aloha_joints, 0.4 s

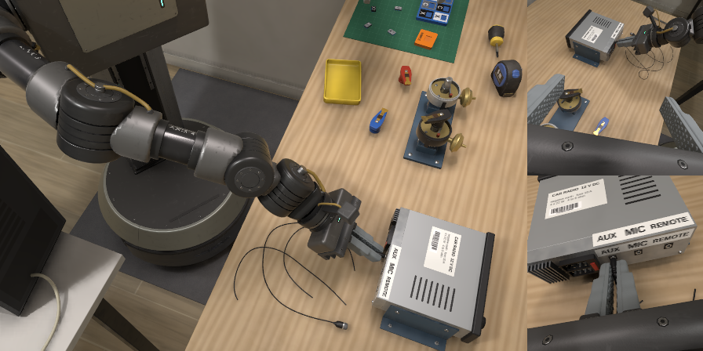R joints 94 -13 -121 50 -22 -8 -54, 760 159 55, 65 48 -58, 59 -80 0, 6. L joints 122 82 -79 121 -68 17 -76, 486 389 317, 66 -48 -58, -62 -78 -6, 110. Torso joints 596. Camera 935 -155 820, -46 26 -85, 53 85 -3
[2.126, 1.427, -1.374, 2.115, -1.192, 0.300, -1.333, 1.00, 1.641, -0.218, -2.113, 0.864, -0.376, -0.136, -0.944, 0.05, 0.596]

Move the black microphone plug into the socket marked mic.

[2.124, 1.427, -1.375, 2.113, -1.191, 0.300, -1.336, 1.00, 1.664, -0.170, -2.104, 0.984, -0.381, -0.198, -0.926, 0.00, 0.596]
